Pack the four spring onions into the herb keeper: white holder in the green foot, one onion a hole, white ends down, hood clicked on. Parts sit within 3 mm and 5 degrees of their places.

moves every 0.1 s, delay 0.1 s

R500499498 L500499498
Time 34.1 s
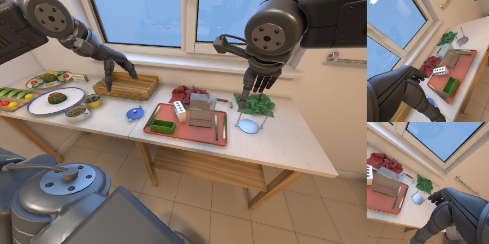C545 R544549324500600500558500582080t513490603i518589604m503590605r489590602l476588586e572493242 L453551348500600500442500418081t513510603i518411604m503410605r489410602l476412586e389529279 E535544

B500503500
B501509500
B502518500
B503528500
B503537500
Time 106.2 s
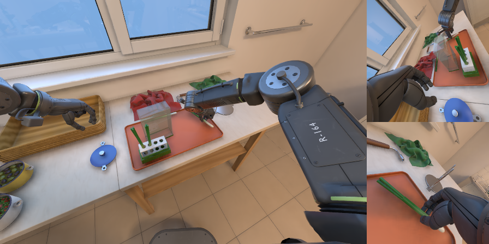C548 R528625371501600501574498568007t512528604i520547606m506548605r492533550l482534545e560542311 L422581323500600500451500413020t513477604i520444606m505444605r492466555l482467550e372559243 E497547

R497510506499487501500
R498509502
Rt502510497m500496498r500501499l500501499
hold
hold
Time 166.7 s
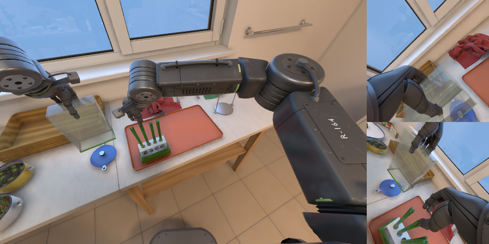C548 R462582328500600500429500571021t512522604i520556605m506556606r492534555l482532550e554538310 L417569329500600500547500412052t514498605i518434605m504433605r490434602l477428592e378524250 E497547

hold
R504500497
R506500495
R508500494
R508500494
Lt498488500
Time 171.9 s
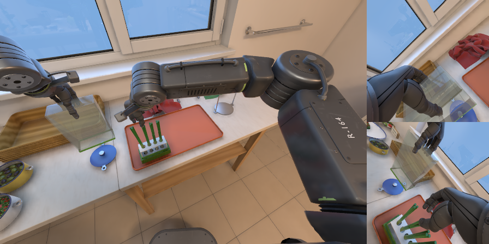C548 R464581325500600500429500571020t512523604i520556605m506556606r492534555l482532550e557536310 L417568329500600500547500412052t513498605i518434605m504433605r490434602l477428592e379524249 E497547

hold
R501497499
R501495499
R501493499
R498492498
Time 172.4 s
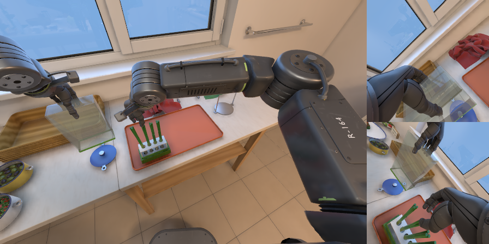C548 R464581325500600500429500571020t512523604i520556605m506556606r492534555l482532550e557536310 L417568329500600500547500412052t513498605i518434605m504433605r490434602l477428592e379524249 E497547

R484495497
R470499496
R471504496
R482506497
R495507498
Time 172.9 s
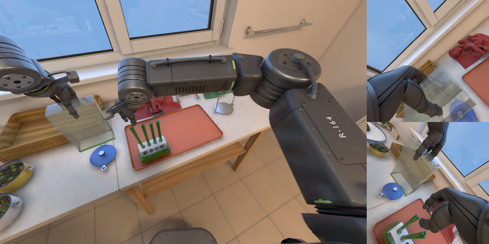C548 R456580325500600500429500571020t512523604i520556605m506556606r492534555l482532550e549535310 L417568329500600500547500412052t513498605i518434605m504433605r490434602l477428592e378524249 E497547

R501505499
R502503499
hold
hold
Rt500500501
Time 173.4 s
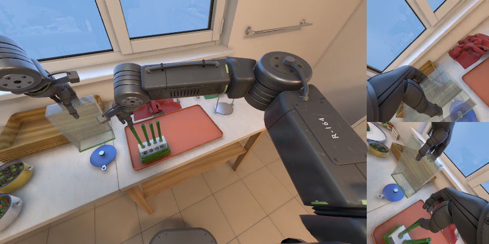C548 R455582325500600500429500571020t513523604i520556605m506556606r492534555l482532550e548537310 L417568329500600500547500412052t513498605i518434605m504433605r490434602l477428592e378524249 E497547

hold
Rt500499501
hold
R503501499
R507501499
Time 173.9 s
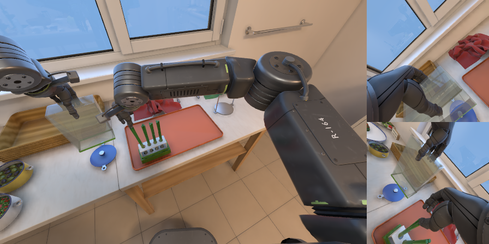C548 R455581325500600500429500571019t513524604i520556605m506556606r492534555l482532550e548536310 L417568329500600500547500412052t513498605i518434605m504433605r490434602l477428592e379524250 E497547

R511501498
R514501498t500498500
R513501498
R509501498
Rt499497501
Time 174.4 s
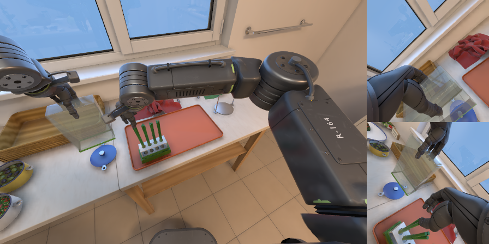C548 R458581324500600500429500571020t513524604i520556605m506556606r492534555l482532550e551537310 L417568329500600500547500412052t513498605i518434605m504433605r490434602l477428592e379524250 E497547

hold
hold
hold
R502500500
R502498500t499500500
R502493500t500501500
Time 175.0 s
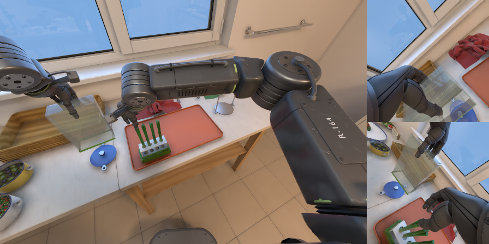C548 R459581324500600500429500571022t512521605i520556605m506556606r492534555l482532550e552536310 L417568329500600500547500412052t513498605i518434605m504433605r490434602l477428592e379524250 E497547

R501489499
R501489498
hold
hold
hold
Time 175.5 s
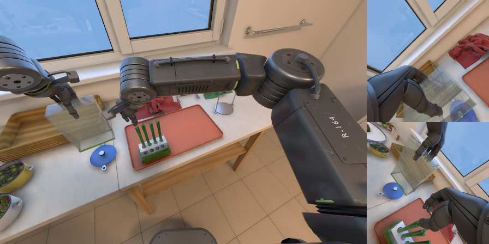C548 R459578324500600500429500571021t512522605i520556605m506556606r492534555l482532550e552535310 L417568329500600500547500412052t513498605i518434605m504433605r490434602l477428592e379524249 E497547

hold
R494501496
R488503493
R488506493e487501500
R493509495e491501500
R499511498
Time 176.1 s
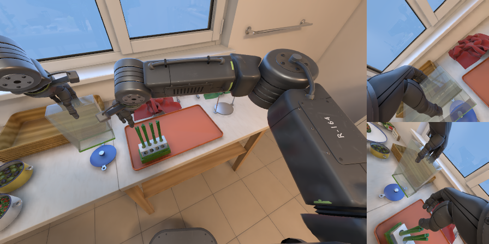C548 R456579323500600500429500571021t512522605i520556605m506556606r492534555l482532550e549535310 L417568329500600500547500412052t513498605i518434605m504433605r490434602l477428592e379524249 E497547

R502512499
R503510499
R503508499
R503505500
R504502501
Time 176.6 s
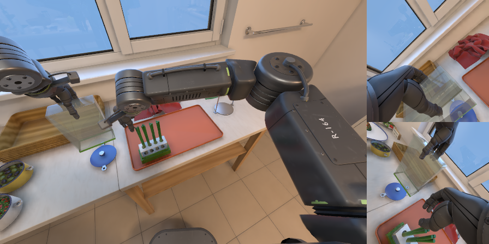C548 R456584323500600500429500571021t512522605i520556605m506556606r492534555l482532550e549537310 L417569329500600500547500412052t513498605i518434605m504433605r490434602l477428592e378524249 E497547

R504500501
R505499500
R504499500 Lt501489500m499502500r501503500
hold
R502500500
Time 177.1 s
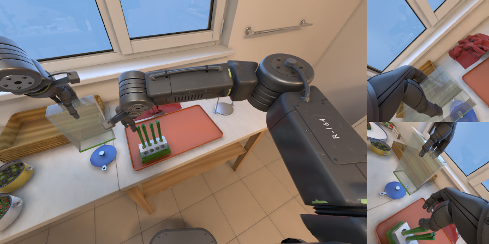C548 R457585323500600500429500571021t512522605i520556605m506556606r492534555l482532550e550538310 L417569329500600500547500412052t513498605i518434605m503433605r490434602l477428592e379524249 E497547

R502500499
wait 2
Lt499489500
R501499499
hold
R500499498 Lt499486500i499510498m500504499
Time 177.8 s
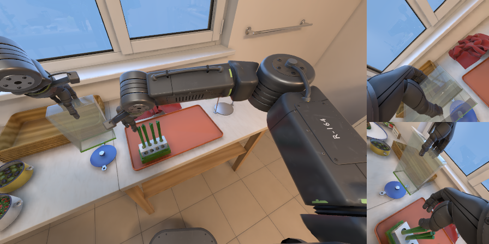C548 R457585323500600500429500571021t512522605i520556605m506556606r492534555l482532550e550538310 L417569329500600500547500412052t514498605i518434605m503433605r490434603l477428592e379524249 E497547

R499499498
R499499498
R499499498
R499499498
R498499497
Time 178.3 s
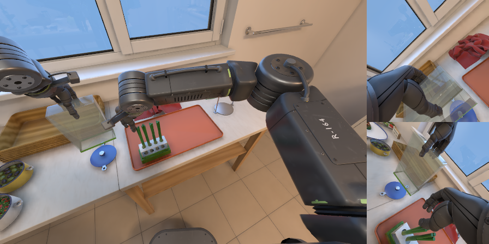C548 R457585323500600500429500571021t512522605i520556605m506556606r492534555l482532550e550538310 L417569329500600500547500412051t513498605i517434605m503434605r490434603l477428592e379524249 E497547

R498497497
R499494498
R500489498
R507486500500504500500
R518486502500510500500e510485497
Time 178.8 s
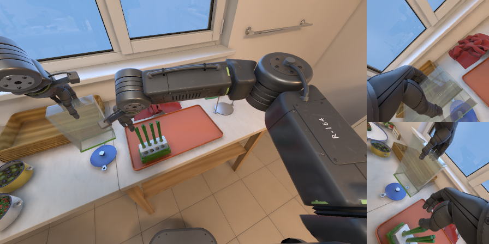C548 R456583323500600500429500571021t512522605i520556605m506556606r492534555l482532550e549537310 L417569329500600500547500412051t513498605i517434605m503434605r490434603l477428592e379524249 E497547

R528489504500516500500e517478495
R534493504500519500500e519472493 Lt498486500m501503500r500504499
R530498503500517500500e516475493
R520504502e508482494
R509509501e502492497
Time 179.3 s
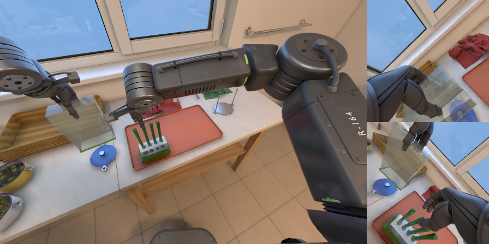C548 R466580324499600500446500584021t512522605i520556605m506556606r492534555l482532550e555529308 L417569329500600500547500412051t513498605i517434605m503434605r490435602l477428592e378524250 E497547

R503512500
R501511500
R501509499
R500506500
R499503501
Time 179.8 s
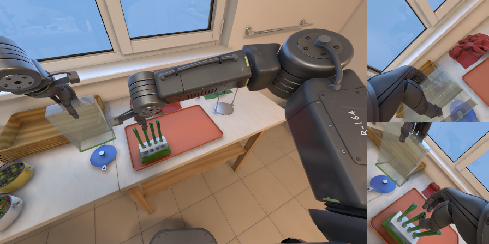C548 R467584325500600500448500585021t512522605i520556605m506556606r492534555l482532550e555527308 L417569329500600500547500412051t512498605i517434605m503434605r490435602l477428592e379524249 E497547

R499501502
R499500502
R499500501
R500499501
R500499500
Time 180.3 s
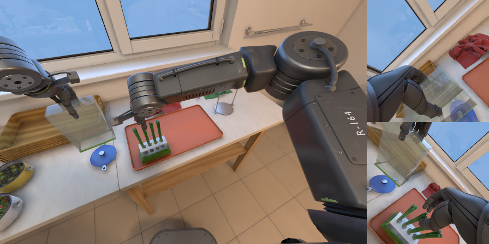C548 R466585326500600500448500585021t512522605i520556605m506556606r492534555l482532550e554528308 L417569329500600500547500412051t512498605i517434605m503434605r490435602l477428592e379524249 E497547

Lt500485500i501509499r500503500
hold
hold
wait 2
R502499498
hold
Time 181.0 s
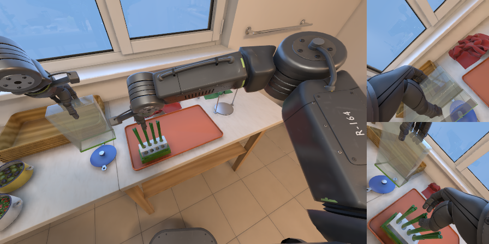C548 R466585326500600500448500585021t512522605i520556605m506556606r492534555l482532550e554528308 L417569329500600500547500412051t513498605i518434605m504434605r490434603l477428592e379524249 E497547

R503499497
hold
R503499497
Lt501485500i499509499m500504499
hold
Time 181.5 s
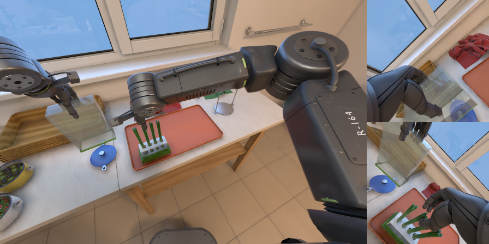C548 R467585325500600500448500585021t512522605i520556605m506556606r492534555l482532550e555528308 L417569329500600500547500412051t513498605i518434605m504434605r490434603l477428592e379524249 E497547

R502500498
hold
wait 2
R502499498
R502498497
R503495497
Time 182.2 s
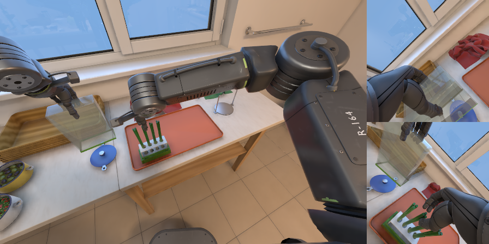C548 R467585325500600500448500585021t512522605i520556605m506556606r492534555l482532550e555528308 L417569329500600500547500412051t513498605i518434605m503434605r490435603l477428592e379524249 E497547

R502492497
R502489498
R500487498
R491488498
R481490497
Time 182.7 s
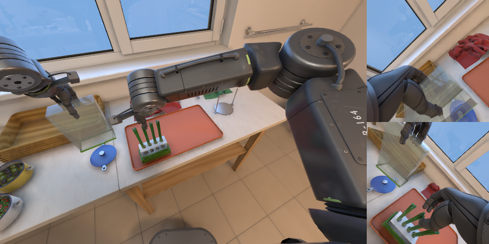C548 R467582324500600500448500585021t512522605i520556605m506556606r492534555l482532550e555527307 L417569329500600500547500412051t513498605i518434605m503434605r490435603l477428592e379524249 E497547

R475495497
R476498497e475498498
R485502498
R493504498
R499505499
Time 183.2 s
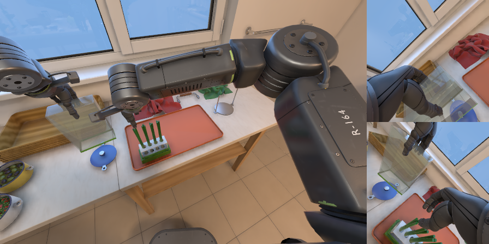C548 R459580324500600499448501585021t512522605i520556605m506556606r492534555l482532550e547526307 L417569329500600500547500412051t514498605i518434605m503434605r490435603l477428592e379524249 E497547

R501504499
hold
hold
hold
Rt500501499
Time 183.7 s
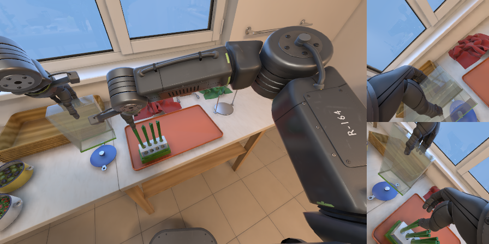C548 R458581324500600500448500585021t512522605i520556605m506556606r492534555l482532550e546526307 L417569329500600500547500412051t514498605i518434605m503434605r490435603l477428592e379524249 E497547

R502500499
hold
Lt499485500r500504499
hold
R503500500
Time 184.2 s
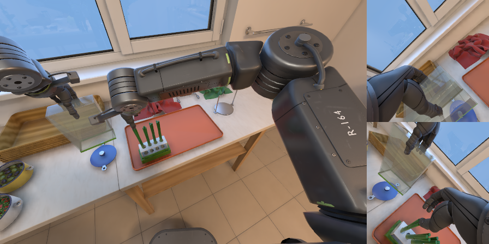C548 R458582324500600500448500585020t512523604i520556605m506556606r492534555l482532550e547526307 L417569329500600500547500412051t513498605i518434605m503434605r490435603l477428592e379524249 E497547

R505500501
R506500502t500499500
R507500502t500499501
hold
R503500500
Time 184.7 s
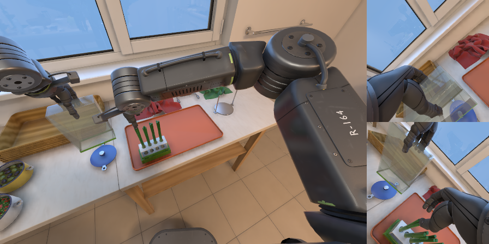C548 R460582325500600500448500585020t512523604i520556605m506556606r492534555l482532550e548527307 L417569329500600500547500412051t513498605i518434605m503434605r490435602l477428592e379524250 E497547

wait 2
R501500499
R501499499t500499500
R501498499
R501496499
R501494499
R503492499
R513494500 Lt498485500
